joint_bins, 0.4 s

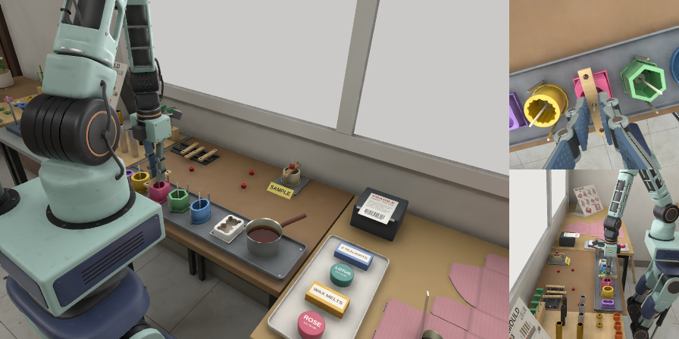R joints -19 31 15 130 -22 21 53, 332 190 91, 0 -1 -100, 0 -100 1, 15. Torso joints 420. Base. Camera -229 -519 634, 72 47 -52, 56 -83 3

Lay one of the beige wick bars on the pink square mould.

127 134 127 127 121 123 135 15 128 128 128 128
